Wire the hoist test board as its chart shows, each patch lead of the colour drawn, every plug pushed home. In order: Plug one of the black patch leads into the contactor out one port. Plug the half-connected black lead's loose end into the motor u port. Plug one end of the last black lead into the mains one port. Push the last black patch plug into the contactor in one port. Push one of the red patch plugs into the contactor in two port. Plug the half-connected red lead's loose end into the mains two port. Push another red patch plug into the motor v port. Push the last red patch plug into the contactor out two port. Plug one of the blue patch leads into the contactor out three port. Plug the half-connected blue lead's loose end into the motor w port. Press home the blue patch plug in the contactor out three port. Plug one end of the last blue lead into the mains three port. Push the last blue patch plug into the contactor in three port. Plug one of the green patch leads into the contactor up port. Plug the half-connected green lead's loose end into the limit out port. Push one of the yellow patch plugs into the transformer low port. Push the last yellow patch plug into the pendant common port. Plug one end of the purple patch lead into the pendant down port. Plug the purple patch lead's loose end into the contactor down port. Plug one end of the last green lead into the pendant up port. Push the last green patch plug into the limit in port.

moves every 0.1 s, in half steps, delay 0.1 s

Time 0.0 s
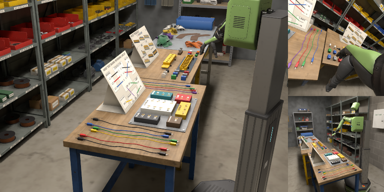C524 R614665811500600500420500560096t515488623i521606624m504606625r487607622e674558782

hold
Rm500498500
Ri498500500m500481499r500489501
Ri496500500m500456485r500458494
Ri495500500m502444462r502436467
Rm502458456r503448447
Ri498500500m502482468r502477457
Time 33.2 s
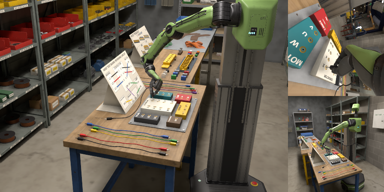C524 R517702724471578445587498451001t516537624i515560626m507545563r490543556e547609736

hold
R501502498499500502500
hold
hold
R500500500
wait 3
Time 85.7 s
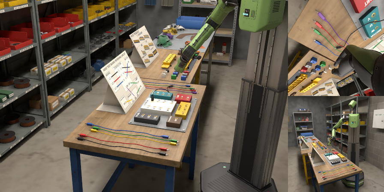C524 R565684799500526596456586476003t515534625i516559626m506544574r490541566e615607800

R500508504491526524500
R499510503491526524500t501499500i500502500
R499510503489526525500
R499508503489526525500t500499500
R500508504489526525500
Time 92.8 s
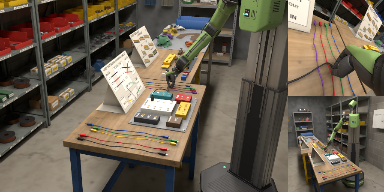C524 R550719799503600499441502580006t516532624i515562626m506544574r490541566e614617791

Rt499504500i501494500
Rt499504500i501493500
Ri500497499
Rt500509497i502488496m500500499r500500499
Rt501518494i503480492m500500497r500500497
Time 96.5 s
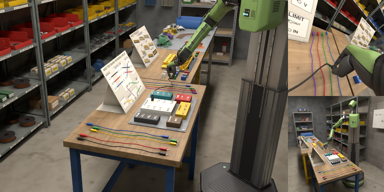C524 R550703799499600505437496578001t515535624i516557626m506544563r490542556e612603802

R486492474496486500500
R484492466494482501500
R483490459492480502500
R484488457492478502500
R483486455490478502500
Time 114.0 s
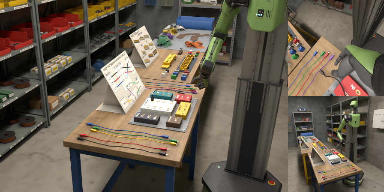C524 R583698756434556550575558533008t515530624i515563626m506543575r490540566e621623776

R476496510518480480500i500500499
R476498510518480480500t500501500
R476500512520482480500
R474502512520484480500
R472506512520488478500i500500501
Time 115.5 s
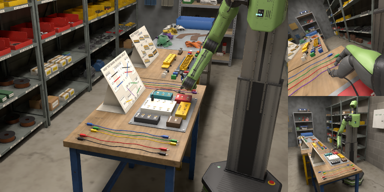C524 R569709764457560568583496555007t515531624i516563626m506543575r490540566e605634751

hold
R500502500500500500500
hold
hold
B500500499
B502500493
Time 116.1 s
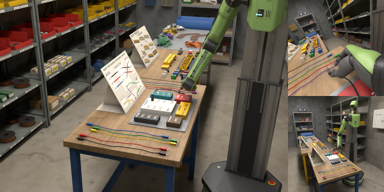C524 R569709764458560568584496555007t515531624i516563626m506543575r490540566e605634751

B505500483
B509500470
R500500500 B513500458
B516499447
B519499438
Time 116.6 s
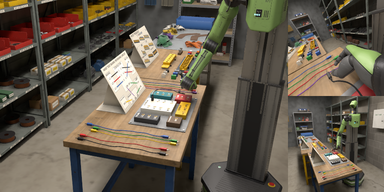C524 R572709770465560572589496546007t515531624i516563626m506543575r490540566e607634754

B521499431
B523498425
R500500500 B524498421
B524498421
B524498423
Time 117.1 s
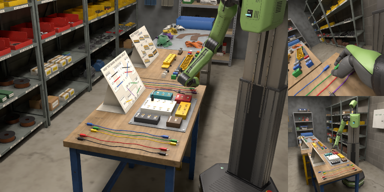C524 R583709786485560579598496521007t515531624i516563626m506543575r490540566e612634761

B523498425
B522499430
B519499437
B516499445
B513499455
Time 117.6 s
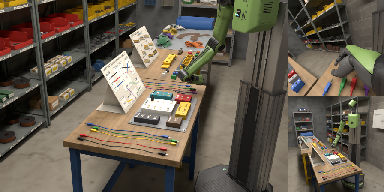C524 R596709797506560580600496496007t515531624i516563626m506543575r490540566e618634766

B510499467
B506500480
B502500492
R499498498
hold
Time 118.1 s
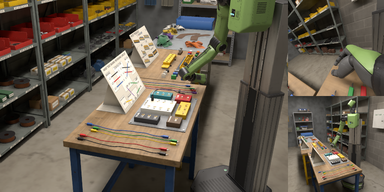C524 R601709800513560579599496487007t515531624i516563626m506543575r490540566e620634767

hold
hold
hold
E510500
E536500
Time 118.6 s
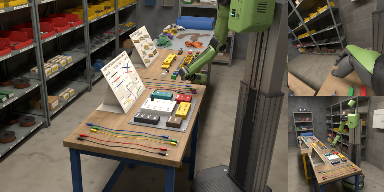C524 R601709800513560579599496487007t515531624i516563626m506543575r490540566e620634767

E570500
E599500
E611500
E602500
E574500
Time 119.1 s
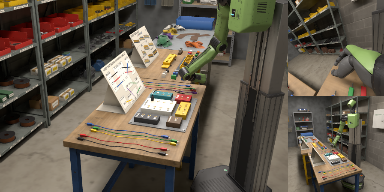C524 R601709800513560579599496487007t515531624i516563626m506543575r490540566e620634767

hold
hold
hold
hold
hold
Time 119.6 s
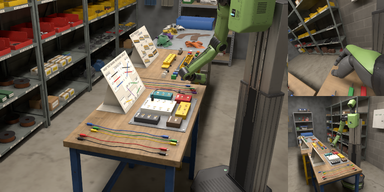C524 R601709800513560579599496487007t515531624i516563626m506543575r490540566e620634767

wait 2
R496500496
R489500495500500502500
R485502492498500504500
R483504490498500504500
R480504486496500504500
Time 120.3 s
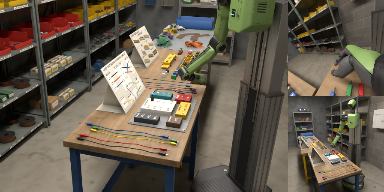C524 R598709799511560579599498487007t515531624i516563626m506543575r490540566e618635766

R476504486497500506500
R474504485497500506500
R474506483497500506500
R472506481497500506500
R468504479496502504500
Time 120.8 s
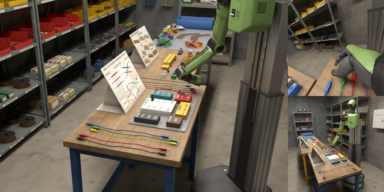C524 R591711794508563577599503487007t515531624i516563626m506543575r490540566e615636764

R461504472496504502500
R454504467496506498500
R447502461495508494500
R441498456493510491500
R438492448493512487500
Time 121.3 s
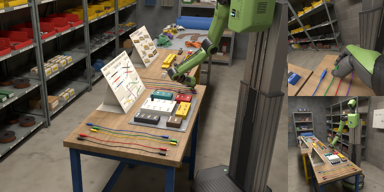C524 R579712785514566573598500481007t515531624i516563626m506543575r490540566e601637756

R437486442492512485500
R439478438490512485500
R445474438488508485500
R454478445489504489500
R463484454489502495500
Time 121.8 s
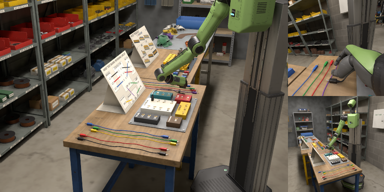C524 R565707770529570565595485473007t515531624i516563626m506543575r490540566e579631743

R474494469492498503500
R486504481493494509500
R499512492495492511500
R506514497497492512500
R506512501499494510500
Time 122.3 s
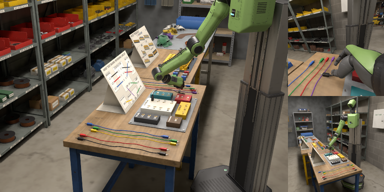C524 R561708765521575563597490479007t515531624i516563626m506543575r490540566e582633742

R506508501499496508500
hold
hold
hold
R498498504
R497496506502500500500
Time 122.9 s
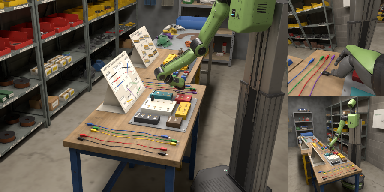C524 R562709765517576563598494481007t515531624i516563626m506543575r490540566e585634743

R497496510502502498500
R495496511502502498500
R493494513504502498500
R494494515504504498500
R494494515
